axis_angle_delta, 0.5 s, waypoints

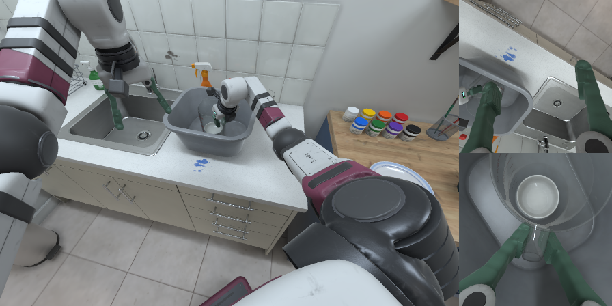R 630 -314 122, 43 0 -90, 0 -100 0, 9. L 528 -51 332, 0 0 -100, 0 100 0, 100. Camera 117 -41 606, 55 -34 -76, -52 -85 0

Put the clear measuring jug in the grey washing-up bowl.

right position: 0.0 0.0 -0.1; rotation: -0.06 -0.97 -0.24 0.7; gripper: 4.8
left position: -0.1 0.0 0.1; rotation: -0.30 -0.90 -0.33 0.1
